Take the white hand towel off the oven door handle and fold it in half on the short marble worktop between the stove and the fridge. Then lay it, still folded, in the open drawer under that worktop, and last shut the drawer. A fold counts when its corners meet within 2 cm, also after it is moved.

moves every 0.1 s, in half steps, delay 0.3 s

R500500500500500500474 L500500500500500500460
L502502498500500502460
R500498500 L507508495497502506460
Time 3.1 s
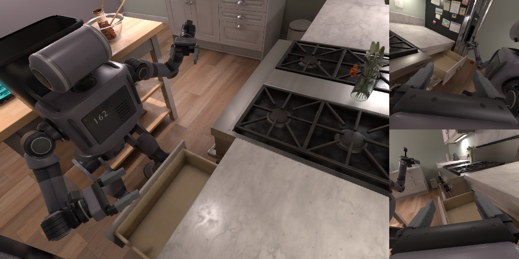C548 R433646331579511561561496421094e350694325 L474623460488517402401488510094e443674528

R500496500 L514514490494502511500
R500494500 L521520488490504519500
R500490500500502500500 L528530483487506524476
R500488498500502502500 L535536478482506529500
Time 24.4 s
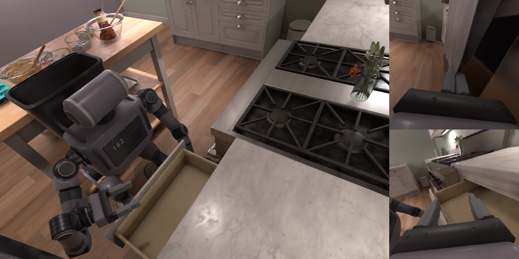C548 R432660329585517549550500413068e358718307 L514785445575507565566500425005e448743465

hold
hold
hold
hold
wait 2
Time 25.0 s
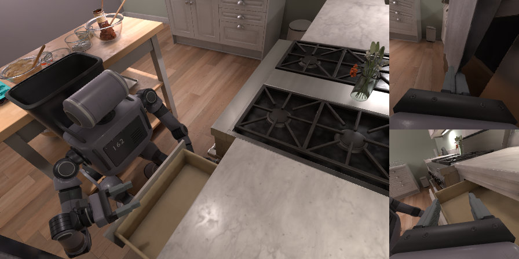C548 R432660329585517549550500413068e358718307 L514785445575507565566500425005e448743465

hold
hold
hold
hold
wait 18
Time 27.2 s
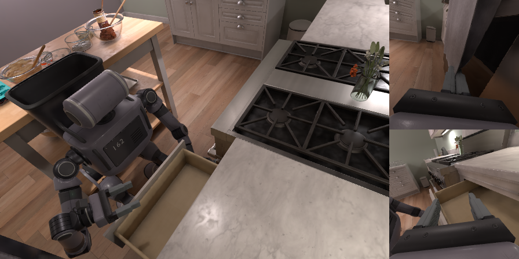C548 R432660329585517549550500413068e358718307 L514785445575507565566500425005e448743465

hold
hold
hold
hold
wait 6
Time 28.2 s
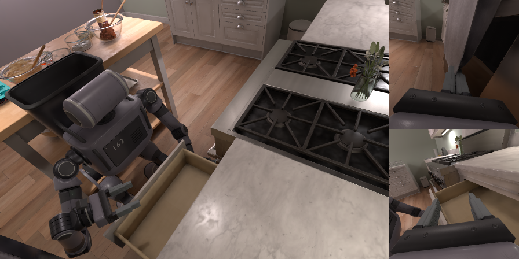C548 R432660329585517549550500413068e358718307 L514785445575507565566500425005e448743465

hold
hold
hold
hold
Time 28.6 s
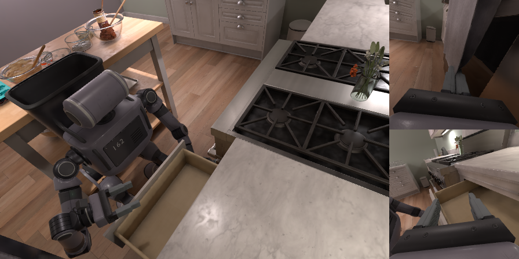C548 R432660329585517549550500413068e358718307 L514785445575507565566500425005e448743465

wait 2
L497500504498506502500
L495498507497512504500
L491496515495522507500
L486494520492532509500
L483492523490538510500
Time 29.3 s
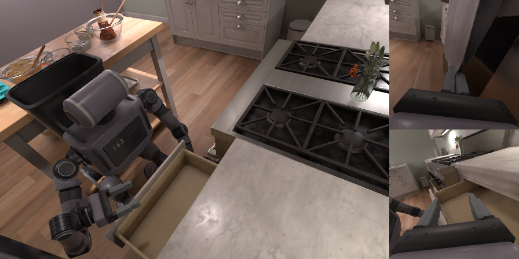C548 R432660329585517549550500413068e358718307 L513785446577509563563500423005e448743466

L481492523490538512500
L484494521491536517500
L486496520492534521500
L488500518495530528500
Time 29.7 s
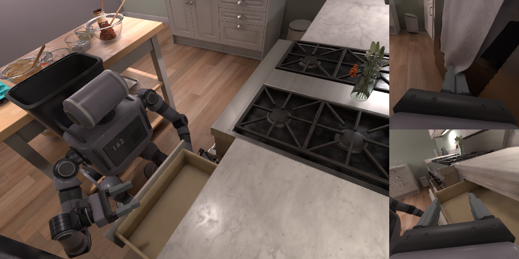C548 R432660329585517549550500413068e358718307 L510784450589518542543499410006e448742486

L493502515498526532500
L495504513500522535500
L495504515501522537500
L493504515503522537500
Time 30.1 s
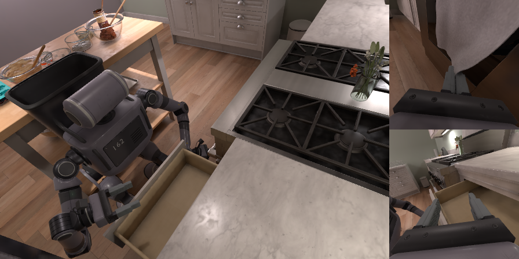C548 R432660329585517549550500413068e358718307 L507784454591536520521500402006e449734505

L493504515503522537500
L493504513501522539500
L493504515501522539500
L491504517501522537500
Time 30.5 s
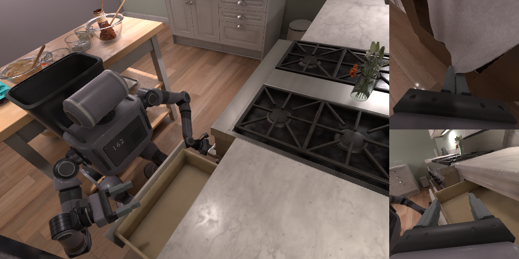C548 R432660329585517549550500413068e358718307 L506785457580560507505505400006e454723516

L489504516501522537500
L489502516501522537500
L491502515502520535500
L493502513501514527500
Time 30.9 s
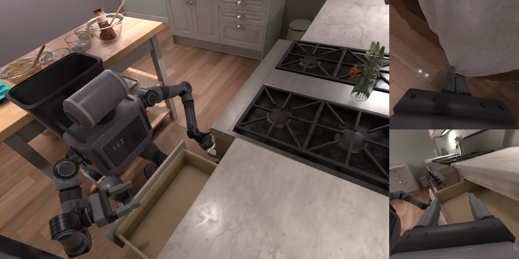C548 R432660329585517549550500413068e358718307 L505785461560580496488504401006e458709524

L495500507501510516500
L497500504500506508500
hold
hold
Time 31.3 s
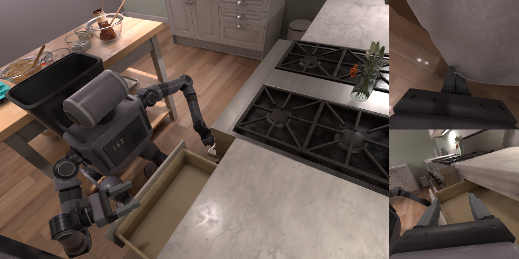C548 R432660329585517549550500413068e358718307 L503785463540591490476500403006e461699527

hold
hold
hold
hold
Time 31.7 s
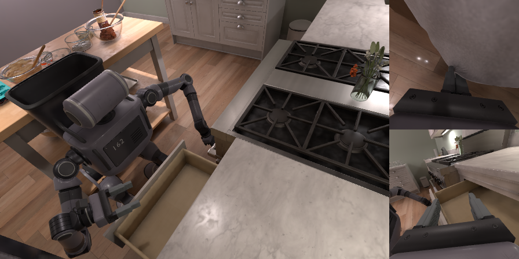C548 R432660329585517549550500413068e358718307 L503785464538592490474500403006e461698527

hold
hold
hold
hold
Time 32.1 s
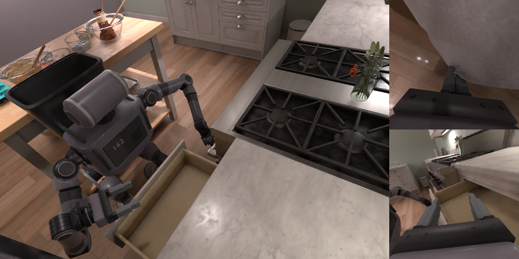C548 R432660329585517549550500413068e358718307 L503785464538592490474500403006e461698527

hold
hold
hold
hold
